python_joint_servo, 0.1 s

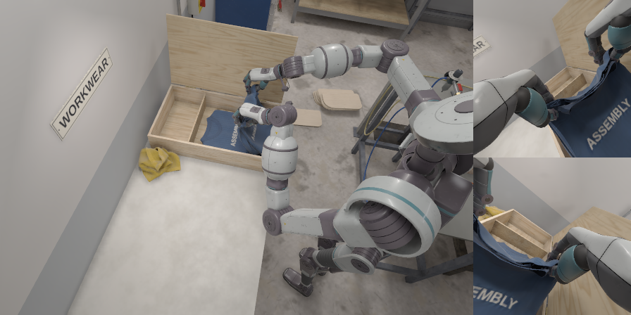R joints 95 47 -92 104 49 -46 44, 782 -112 1123, 26 4 -96, 85 46 25, 0, tips 19 51 151, 34 66 154, 6 70 154. L joints 39 6 -26 122 -13 -104 35, 666 71 1124, 26 2 -96, -93 -25 -26, 3, tips 22 -47 152, 28 -71 154, 6 -71 153. Torso joints 559. Base. Camera 153 756 2146, 33 -43 -84, -73 -69 6
right.servo_j([1.653, 0.828, -1.600, 1.810, 0.849, -0.796, 0.767])
right.gripper.move(0.000)
right.move_thumb(0.019, 0.051, 0.151)
right.move_index(0.034, 0.066, 0.154)
right.move_middle(0.006, 0.070, 0.154)
left.servo_j([0.677, 0.111, -0.448, 2.127, -0.228, -1.809, 0.604])
left.gripper.move(0.003)
left.move_thumb(0.022, -0.047, 0.152)
left.move_index(0.028, -0.071, 0.154)
left.move_middle(0.006, -0.071, 0.153)
torso.move(0.559)
base.move(0.000, 0.000, 0.000)

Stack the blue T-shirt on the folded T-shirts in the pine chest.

right.servo_j([1.656, 0.789, -1.613, 1.762, 0.874, -0.803, 0.743])
right.move_thumb(0.025, 0.079, 0.138)
right.move_index(0.029, 0.047, 0.144)
right.move_middle(0.007, 0.060, 0.149)
left.servo_j([0.703, 0.168, -0.464, 2.091, -0.148, -1.803, 0.666])
left.gripper.move(0.000)
left.move_thumb(0.026, -0.079, 0.138)
left.move_index(0.030, -0.051, 0.146)
left.move_middle(0.007, -0.061, 0.149)
